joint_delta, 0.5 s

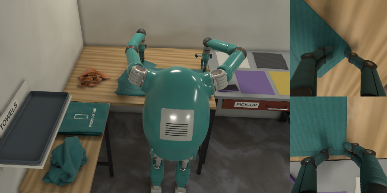R joints 108 61 -83 80 96 -81 41, 597 -227 824, 0 0 -100, 100 4 0, 26, tips 0 -22 145, 12 21 147, -12 20 146. L joints 105 42 -64 32 -99 90 25, 697 276 825, 0 1 -100, 98 21 1, 27, tips 0 23 145, 12 -22 147, -12 -22 147. Torso joints 386. Base. Camera -1319 87 2074, 77 6 -63, 8 -100 0

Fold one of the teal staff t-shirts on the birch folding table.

R494498499499497505500501t500500500i500501500m500500500 L496498499497500495499501t500500500i500500500m500500500 B500500500
